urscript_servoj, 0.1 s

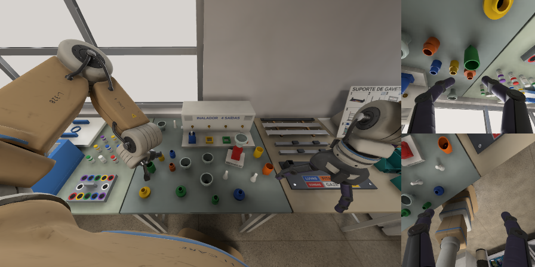R joints 136 17 -137 115 -44 32 -73, 336 -197 236, -10 3 -99, -27 -96 0, 126, tips 0 -74 146, 0 74 147. L joints 104 25 -141 137 -78 -39 156, 326 368 106, 38 35 -85, -68 73 -1, 51, tips 0 34 146, 0 -33 147. Torso joints 564. Base. Head 21 45. Camera 94 29 615, 65 25 -72, 36 -93 0
servoj([2.3720, 0.3038, -2.3870, 2.0152, -0.7648, 0.5663, -1.2729]) # right
rq_move(0) # right
set_thumb([0.000, -0.074, 0.146]) # right
set_index([0.000, 0.074, 0.147]) # right
servoj([1.8152, 0.4438, -2.4641, 2.3891, -1.3649, -0.6764, 2.7305]) # left
rq_move(151) # left
set_thumb([0.000, 0.034, 0.146]) # left
set_index([0.000, -0.033, 0.147]) # left
set_torso([0.564])
set_base([0.000, 0.000, 0.0000])
set_head([0.3651, 0.7938])

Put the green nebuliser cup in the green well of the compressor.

servoj([2.3780, 0.3048, -2.3854, 2.0151, -0.7665, 0.5722, -1.2731]) # right
servoj([1.7829, 0.4115, -2.4928, 2.3770, -1.3683, -0.6884, 2.7946]) # left
set_index([0.000, -0.034, 0.146]) # left
set_torso([0.562])
set_base([0.000, 0.000, -0.0004])
